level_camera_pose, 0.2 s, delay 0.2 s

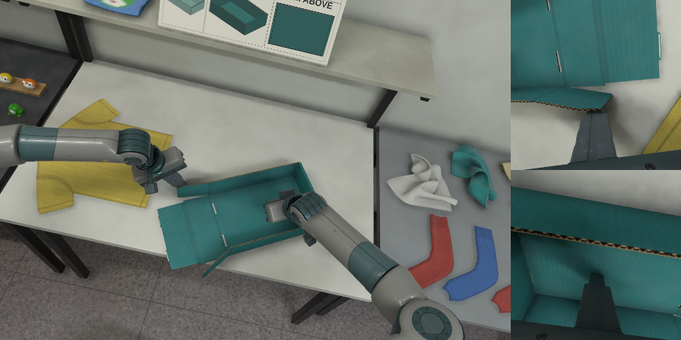R 190 966 491, -17 86 48, -94 1 -35, 0. L -72 957 527, 40 91 14, -85 42 -31, 0. Base. Camera 1745, 12 84 53, 99 -14 0
R548741373483586548406501465000 L482739382540591514415542469000 B500500500

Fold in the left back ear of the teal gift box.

R547742372483586547406500465000 L486739370540591514414542470000
